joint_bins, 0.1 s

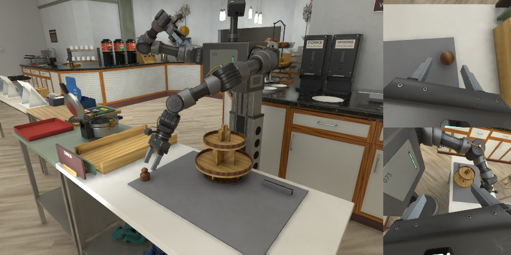R joints 102 43 -41 131 -65 39 -86, 329 -93 554, -10 78 -62, 89 34 29, 110. L joints 84 12 -117 58 -40 -10 -49, 744 157 73, 50 -7 -87, -15 -99 0, 71. Torso joints 793. Base. Camera 1197 986 561, -60 -73 -33, -77 64 -2

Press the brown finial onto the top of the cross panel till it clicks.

128 128 128 128 128 128 128 255 122 122 126 111 132 136 123 160 128 128 128 128
